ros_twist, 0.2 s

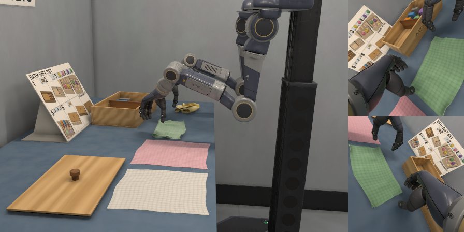R 447 -117 81, 3 2 -100, 81 59 4, 50, tips 15 14 125, 21 80 125, 4 79 125, -12 79 121, -28 82 109. L 475 100 76, -2 -3 -100, -83 56 0, 62, tips 15 -8 124, 21 -85 126, 4 -85 125, -12 -86 122, -27 -88 109. Base. Camera 262 1563 475, 9 -96 -26, -100 -10 2

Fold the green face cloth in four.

right_twist: {linear: {x: -0.044, y: -0.012, z: 0.011}, angular: {x: -0.01, y: -0.09, z: 0.66}}
right_gripper: {position: 0.050}
right_thumb: {thumb_x: 0.000, thumb_y: 0.000, thumb_z: 0.000}
right_index: {index_x: 0.000, index_y: 0.000, index_z: 0.000}
right_middle: {middle_x: 0.000, middle_y: 0.000, middle_z: 0.000}
right_ring: {ring_x: 0.000, ring_y: 0.000, ring_z: 0.000}
right_little: {little_x: 0.000, little_y: 0.000, little_z: 0.000}
left_twist: {linear: {x: -0.004, y: -0.048, z: 0.001}, angular: {x: 0.01, y: 0.01, z: -0.66}}
left_gripper: {position: 0.062}
left_thumb: {thumb_x: 0.000, thumb_y: 0.000, thumb_z: 0.000}
left_index: {index_x: 0.000, index_y: 0.000, index_z: 0.000}
left_middle: {middle_x: 0.000, middle_y: 0.000, middle_z: 0.000}
left_ring: {ring_x: 0.000, ring_y: 0.000, ring_z: 0.000}
left_little: {little_x: 0.000, little_y: 0.000, little_z: 0.000}
cmd_vel: {linear: {x: 0.000, y: 0.000}, angular: {z: 0.00}}
